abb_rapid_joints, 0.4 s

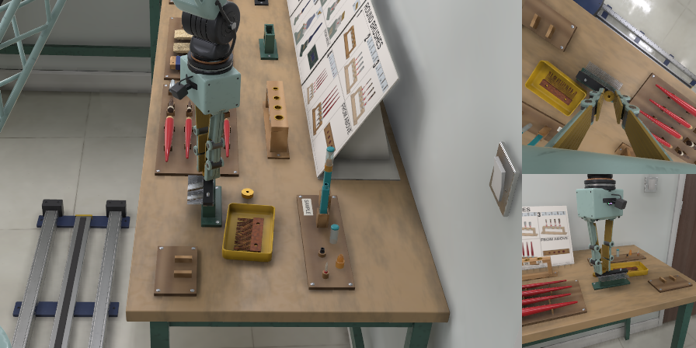R joints 37 39 108 0 33 28, 617 -446 87, 0 0 -100, 91 43 0, 25. Torso joints 109. Base. Camera -917 -413 1136, 82 -8 -57, -6 -100 5
MoveAbsJ [37.2,38.8,108.0,-0.2,33.3,27.8], vmax, fine, tool0;
g_MoveTo 24.9;
Set_torso [108.6];
Set_base [0.0,0.0,0.0];

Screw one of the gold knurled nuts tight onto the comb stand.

MoveAbsJ [37.3,38.9,108.0,0.1,33.3,66.2], vmax, fine, tool0;
g_MoveTo 14.7;
Set_base [-0.1,0.0,0.0];
